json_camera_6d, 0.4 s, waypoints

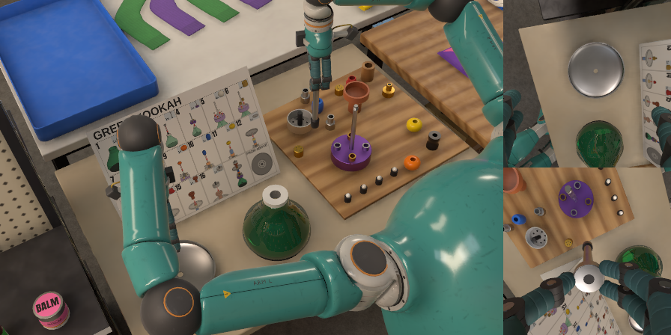R 144 -197 1336, 5 64 77, 15 75 -64, 22, tips 0 -20 145, 12 20 146, -12 19 146. L -177 98 1185, 5 64 76, -31 -72 62, 126, tips 0 75 145, 12 -74 147, -12 -74 147. Base. Camera 1231, -5 -64 -76
{"right": {"position": [0.144, -0.197, 1.336], "rotation": [0.987, -0.152, 0.056, 0.152, 0.752, -0.641], "gripper": 0.022, "thumb": [0.000, -0.020, 0.145], "index": [0.012, 0.020, 0.146], "middle": [-0.012, 0.019, 0.146]}, "left": {"position": [-0.177, 0.098, 1.185], "rotation": [-0.950, 0.265, -0.164, -0.308, -0.719, 0.623], "gripper": 0.126, "thumb": [0.000, 0.075, 0.145], "index": [0.012, -0.074, 0.147], "middle": [-0.012, -0.074, 0.147]}, "base": [0.000, 0.000, 0.000]}

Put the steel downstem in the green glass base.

{"right": {"position": [0.075, -0.099, 1.251], "rotation": [0.987, -0.150, 0.059, 0.152, 0.751, -0.643], "gripper": 0.008, "thumb": [0.000, -0.006, 0.140], "index": [0.012, 0.010, 0.143], "middle": [-0.012, 0.009, 0.142]}, "left": {"position": [-0.177, 0.098, 1.185], "rotation": [-0.950, 0.265, -0.164, -0.308, -0.719, 0.623], "gripper": 0.126, "thumb": [0.000, 0.075, 0.145], "index": [0.012, -0.074, 0.147], "middle": [-0.012, -0.074, 0.147]}, "base": [0.000, 0.000, 0.000]}
